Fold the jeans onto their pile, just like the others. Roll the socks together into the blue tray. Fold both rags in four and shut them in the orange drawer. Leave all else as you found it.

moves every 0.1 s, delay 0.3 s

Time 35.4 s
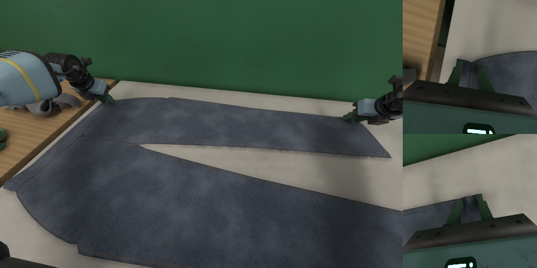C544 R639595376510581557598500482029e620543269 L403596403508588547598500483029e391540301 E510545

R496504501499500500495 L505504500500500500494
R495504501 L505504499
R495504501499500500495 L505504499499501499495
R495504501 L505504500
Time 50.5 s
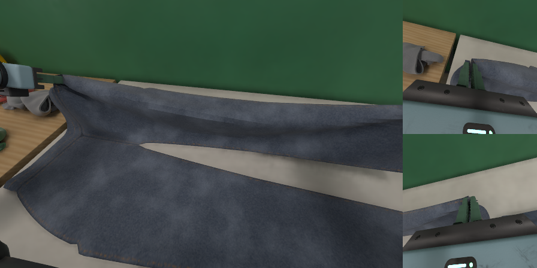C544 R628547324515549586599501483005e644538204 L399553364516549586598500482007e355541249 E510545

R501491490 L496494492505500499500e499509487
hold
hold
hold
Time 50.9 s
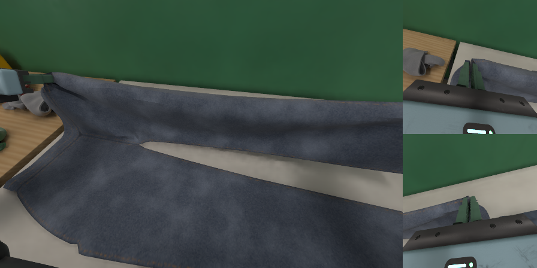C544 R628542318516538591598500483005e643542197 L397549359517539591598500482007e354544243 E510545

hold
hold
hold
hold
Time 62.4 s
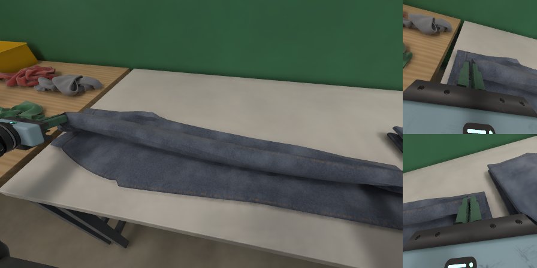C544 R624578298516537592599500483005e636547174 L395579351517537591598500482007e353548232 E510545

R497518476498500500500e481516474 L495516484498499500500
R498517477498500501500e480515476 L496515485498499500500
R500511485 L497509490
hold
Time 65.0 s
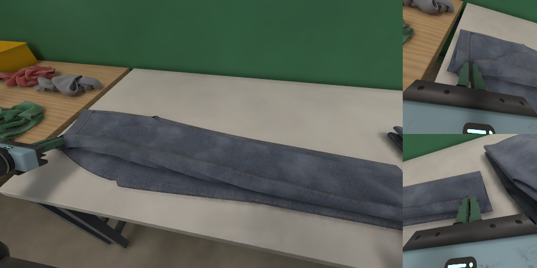C544 R622588285515540590599501483005e626556159 L393590340516545588598500482007e353548224 E510545

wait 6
R501500499500500499535 L499500499499500500533
hold
hold
hold
hold
hold
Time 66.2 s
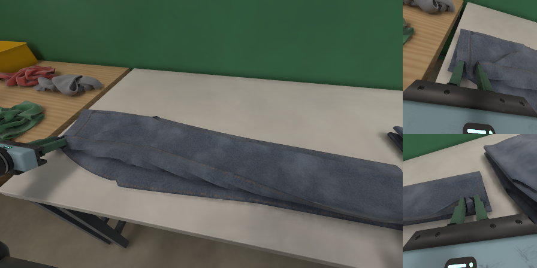C544 R622588285516540590599500483036e626556159 L393590340516546588598500482040e353548224 E510545

R500500500500500500503 L500500500500500500503
R502499500498501501500 L500499499498500501500
R505497499494501501504 L499498497495500501506
R507494499492500501500 L499494494492500501500
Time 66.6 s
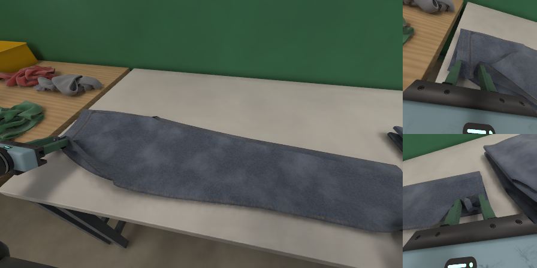C544 R622588285516540590599500483043e626556159 L393590340516546588598500482041e353548224 E510545

R509491499491500501503 L499490492491499502500
R510488499491500501500 L499488492491499502503
R509486499491500501500 L498486494491500502500
R507485501489501502500 L499486496489500502500
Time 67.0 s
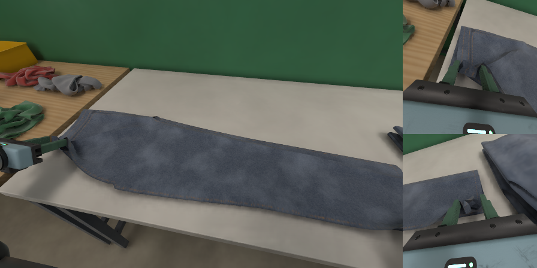C544 R625586284516550585598500482050e629548161 L393587338514555583599500483047e353543224 E510545

R504486503486501503500 L500486498487500502500
R502486505484500503500 L502485501485500503500
R501485506483500503500 L503483504484500503500
R502483509483500503500 L505481506484500503500
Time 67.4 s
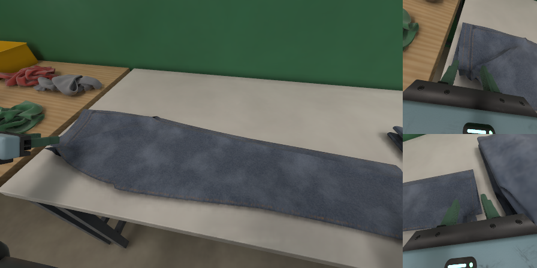C544 R628580285514564576598500482050e632540167 L392581336513567573599500483050e353540226 E510545

R503481511483500503500 L505479508485499503500
R503480512482500503500 L506477510485499503500
R502479513482500503500 L507477511484500503500
R501483511487500503500 L506482509488500502500
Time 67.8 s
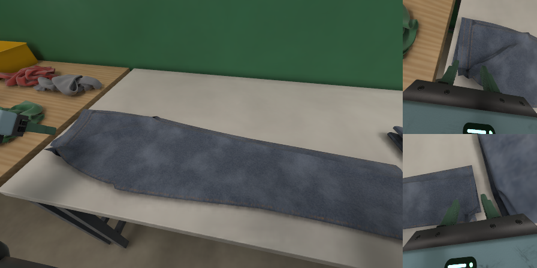C544 R629572288511581557598499482050e639538181 L394573338510583555598500483050e353540241 E510545

hold
L500498500
hold
hold
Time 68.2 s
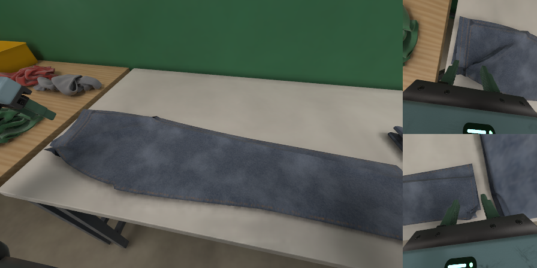C544 R629566292507591542599500483050e643539196 L396566341507591541598500483050e356539254 E510545

R499503503499500500503
R493513510496500500500
R486523518492500501500
R484528522490500502500
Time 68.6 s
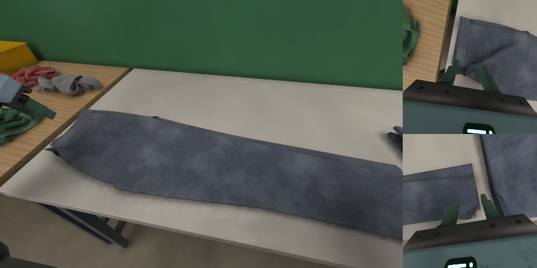C544 R629566292507591541598500483053e643539197 L396566341507591541598500483050e356539255 E510545

R485528521490500502505
R487526516490501501500
R489523512491501501500e498502529
R492521508491500502500e497501524
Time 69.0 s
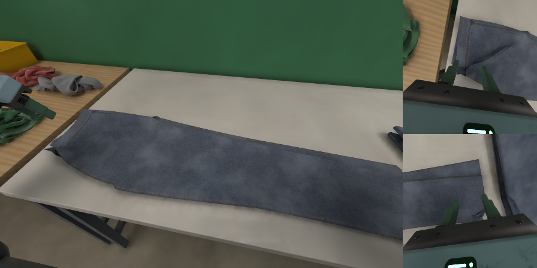C544 R623577300505596529598500483058e644541212 L396566341507591541599500483050e356539255 E510545

R495518505491500502500
R497518502494500501500
R499516500498500500505
R500514499
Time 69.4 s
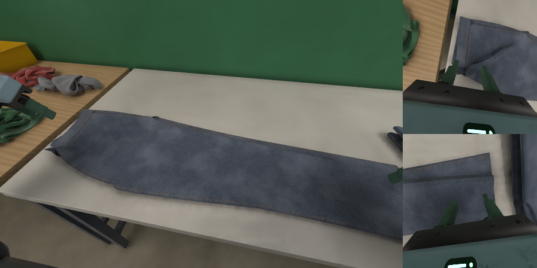C544 R619586304503599515598499482058e643543223 L396566341507591541599500483050e356539255 E510545

R501512499
R500511500501500500497
R500509500
R500506500
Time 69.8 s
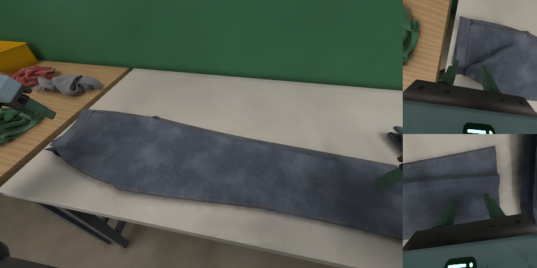C544 R619592304503599513598499482063e643544224 L396566341507591541599500483050e356539255 E510545

hold
hold
hold
hold
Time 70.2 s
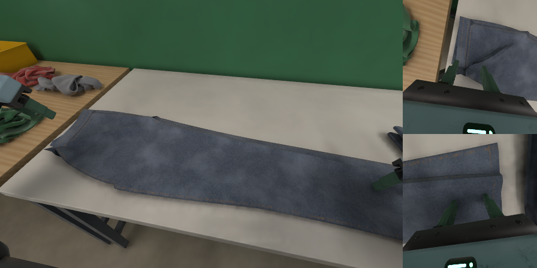C544 R619595304503599514598499482060e643545223 L396566341507591541599500483050e356539255 E510545

hold
R500501500
R500502500
R500502501
R501501503
R501501506
R502500508
R502500510
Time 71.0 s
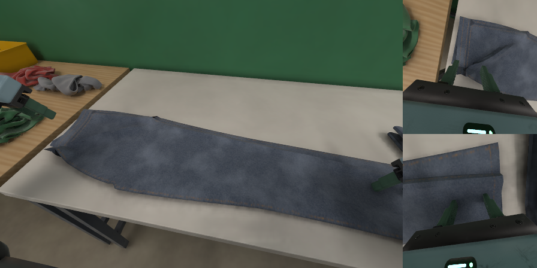C544 R619595305503599514598499482060e643545224 L396566341507591541599500483050e356539255 E510545

R502500511
R501500508
hold
hold
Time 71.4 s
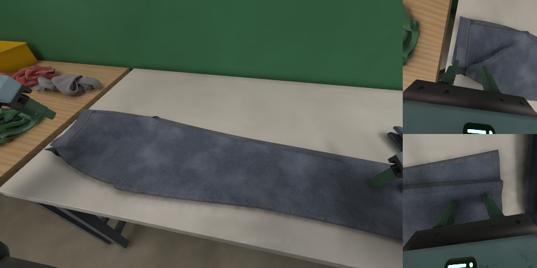C544 R620595309503599514598499482060e642546227 L396566341507591541599500483050e356539255 E510545

hold
R500502500
R500503500
R501502501
R501501503
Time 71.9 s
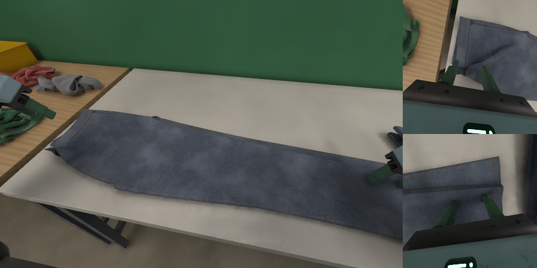C544 R620595310503599514598499482060e642546228 L396566341507591541599500483050e356539255 E510545

R501501507
R502501510
R503501512
R503501513
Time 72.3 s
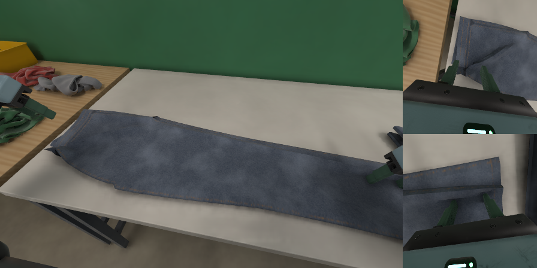C544 R620596311503599514598499482060e641546229 L396566341507591541599500483050e356539255 E510545

R502501509500500500500
hold
hold
hold
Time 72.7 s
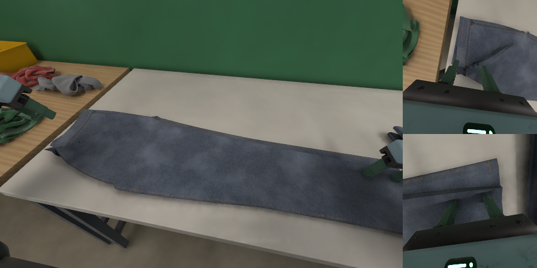C544 R621596316503599514598500482060e640547234 L396566341507591541599500483050e356539255 E510545

R501494500499493499497
R501487500498487499500
R500484500497485499500
R500485499497485499500
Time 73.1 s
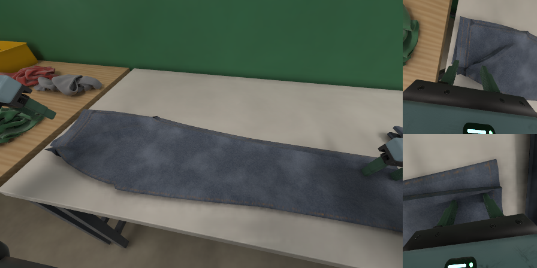C544 R621595316503599513599499486057e640547234 L396566341507591541599500483050e356539255 E510545

R501489499498484499500
R501492500498484499500
R501496500498484499503
R501499500498483499497
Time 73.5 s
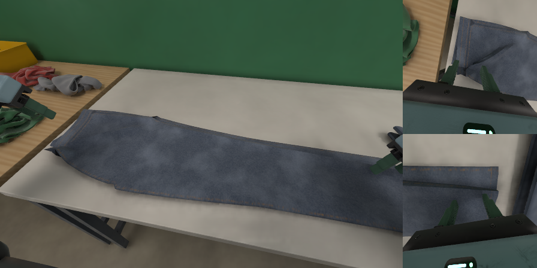C544 R621589315502599510600497509057e640545235 L396566341507591541599500483050e356539255 E510545

R501501499498482499500
R501501500499482500500e500497500
R502500500499482500500
R503499500499482499500
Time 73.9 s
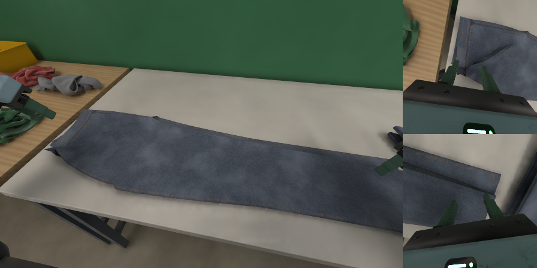C544 R622588315501600507594496534060e639545236 L396566341507591541599500483050e356539255 E510545

R503500500498482499500
R503501501498482500500
R503501501499482500500
R503500501499482499500
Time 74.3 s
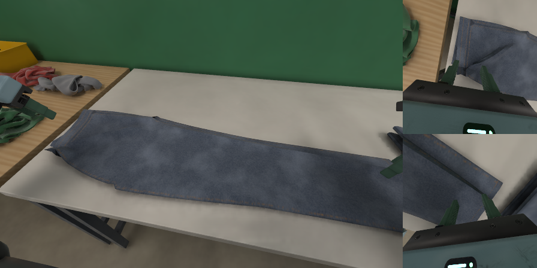C544 R623588315500600505581496558054e639544237 L396566341507591541599500483050e356539255 E510545

R503500501499482499503
R503500501499482500500
R504501501499482500495
R504501501499482499494
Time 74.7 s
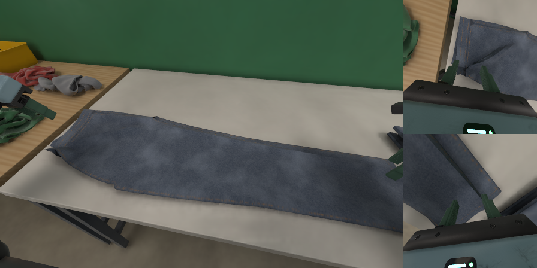C544 R624588316500600504563497578057e639544238 L396566341507591541599500483050e356539255 E510545

R504501501498482499500
R505501502498482500500
R505501502499482500500
R505501501499484499500
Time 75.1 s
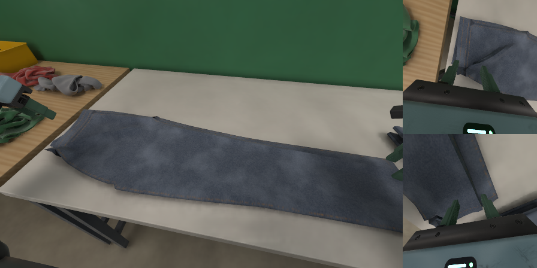C544 R626589316500600501539499592051e638545239 L396566341507591541599500483050e356539255 E510545

R503500501499490499500
hold
hold
hold
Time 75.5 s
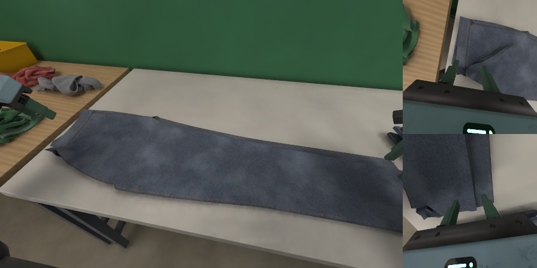C544 R628589317501600500518500598051e638545241 L396566341507591541599500483050e356539255 E510545

R500507501500500500503
R500513503500500500496
R500515503e499501502
R500513502500500500496
R501509501
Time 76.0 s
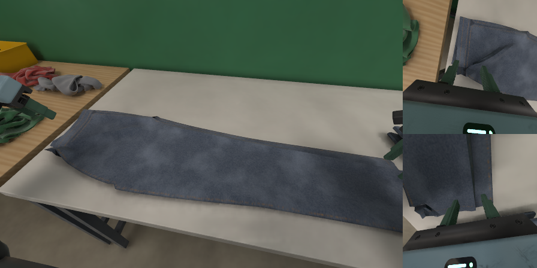C544 R628591317501600500518500598054e638546241 L396566341507591541599500483050e356539255 E510545

R500507501500500500493
R500503500
R500501499500500500493
R500500497
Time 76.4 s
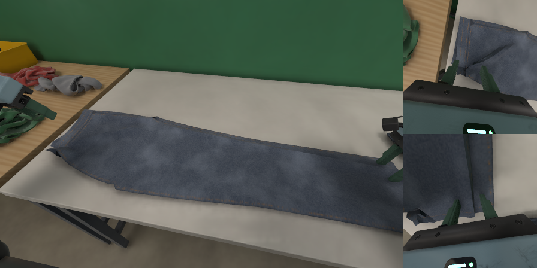C544 R628596318501600500518500598039e637546242 L396566341507591541599500483050e356539255 E510545

R499500496500500500490
R499500495500500500490
R499500495500500500496
R499500495
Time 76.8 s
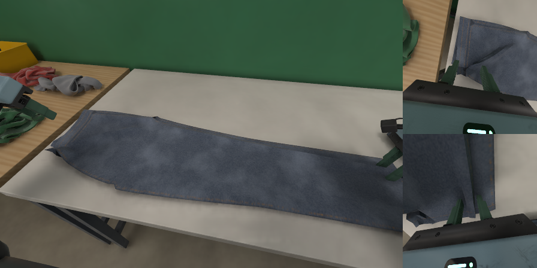C544 R628597318501600499518500598024e638546241 L396566341507591541599500483050e356539255 E510545

R499500494500500500492
R499501494
R499501496500500500497
R499500497
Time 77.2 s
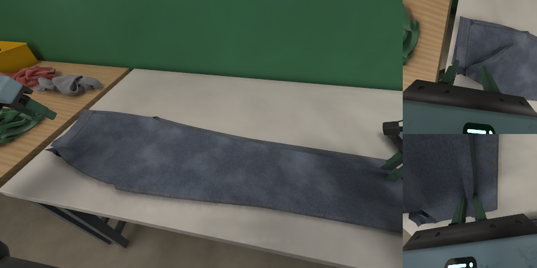C544 R627596316501600500518500598011e639546239 L396566341507591541599500483050e356539255 E510545

R500500498
hold
hold
hold
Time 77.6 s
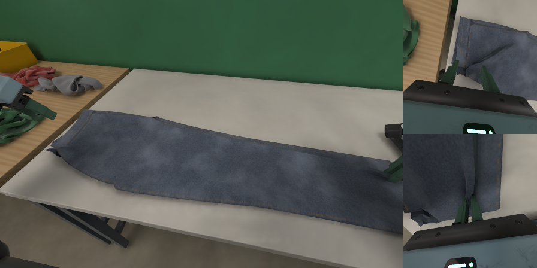C544 R627597314501600500518500598008e639546237 L396566341507591541599500483050e356539255 E510545

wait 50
R500495500
R500490501
R500488502
R500488502
R500488502
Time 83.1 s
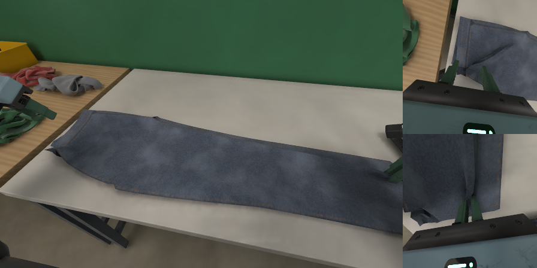C544 R627595314501600499518500598008e639546237 L396566341507591541599500483050e356539255 E510545

R500488503
R501488503
R501488502
hold
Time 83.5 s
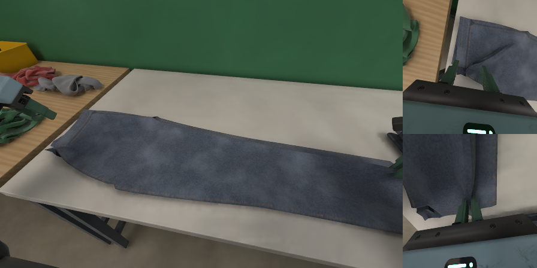C544 R627590314501600500518500598008e639544239 L396566341507591541599500483050e356539255 E510545

R500498500
hold
hold
hold
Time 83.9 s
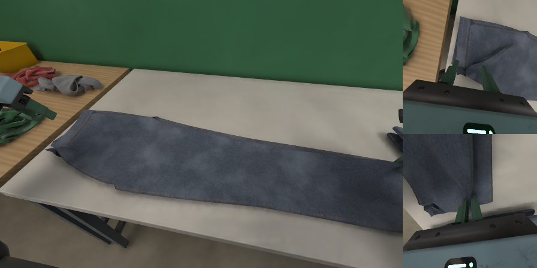C544 R627586315501600500518500598008e638543239 L396566341507591541599500483050e356539255 E510545

hold
R501496505
R502493511
R502494513
R501496512
R501498511
R501500511
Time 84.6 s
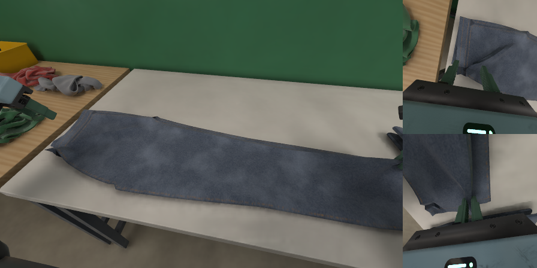C544 R627585318501600499518500598008e637543243 L396566341507591541599500483050e356539255 E510545

R502504511
R502507511
R502511509
R501514507501500500500
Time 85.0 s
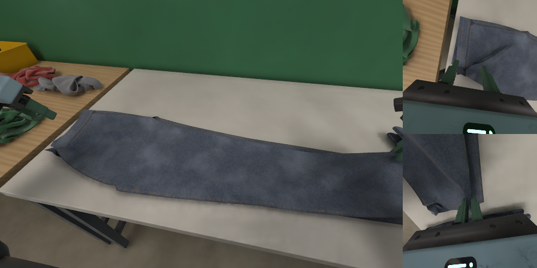C544 R628584323501600499518500598008e635543247 L396566341507591541599500483050e356539255 E510545

R501515503
R500514500
R500512498
R500509498500500500537
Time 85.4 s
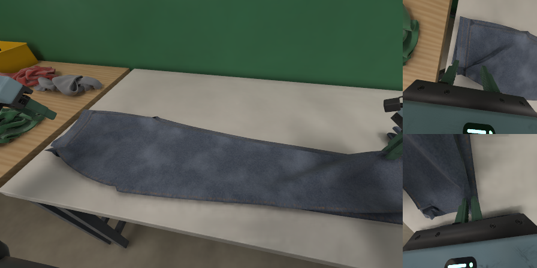C544 R628589326500600500518500598008e634545249 L396566341507591541599500483050e356539255 E510545

R500505499
hold
hold
hold
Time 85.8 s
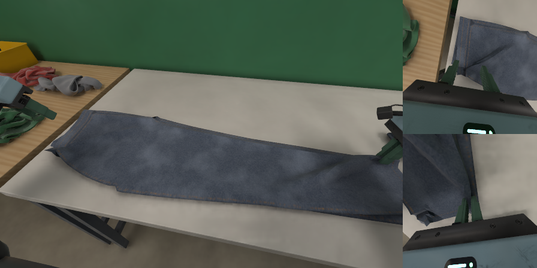C544 R628594326500600500518500598021e634546249 L396566341507591541599500483050e356539255 E510545

hold
R500499500500501500505
R500496499500503500500
R500492499500506500510
R499486497500508500500
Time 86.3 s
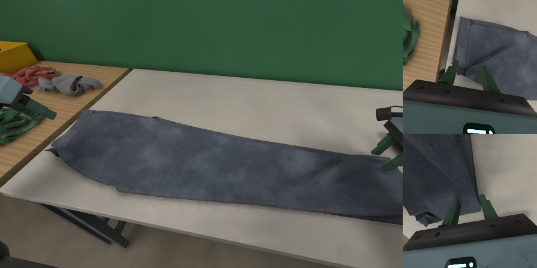C544 R628594326500600500518500598045e634546249 L396566341507591541599500483050e356539255 E510545

R499480496500508500515
R499473494500508500500e502488498
R498471494500507500500e502486497
R499481496500504500500
